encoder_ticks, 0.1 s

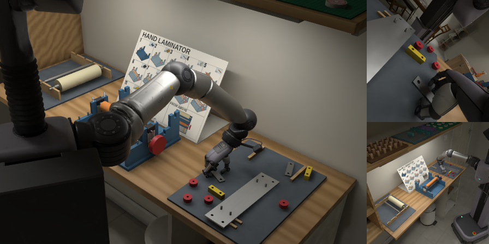R joints 108 46 -46 67 -139 84 -6, 238 -514 866, 0 0 -100, -14 99 0, 19, tips 13 18 91, 14 61 91, 5 37 62, -8 34 55. Torso joints 816. Base. Camera -782 -38 1779, 79 -28 -54, -32 -95 2
3277,2576,1521,2812,466,3008,1977,19,13,18,91,14,61,91,5,37,62,-8,34,55,816,0,0,2048

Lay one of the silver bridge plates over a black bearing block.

3272,2580,1526,2809,467,3006,1975,19,13,17,91,13,61,92,5,37,63,-8,34,56,816,0,0,2048
